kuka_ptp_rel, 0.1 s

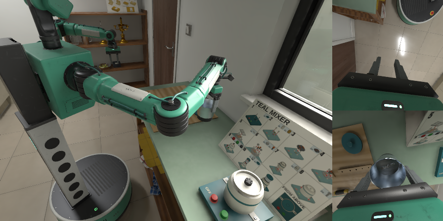R joints 90 86 -80 97 92 -100 39, 481 -598 198, -1 1 -100, -47 -88 0, 94. L joints 115 56 -113 109 102 -84 -69, 547 301 190, 0 1 -100, -88 48 0, 40. Torso joints 603. Base. Camera -205 -896 647, 63 53 -57, 65 -76 3

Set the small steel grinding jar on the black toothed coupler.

R: PTP_REL {A1 -0.14, A2 2.16, A3 0.57, A4 -0.74, A5 -0.09, A6 -0.46, A7 -2.89}
R: GRIP(90.4)
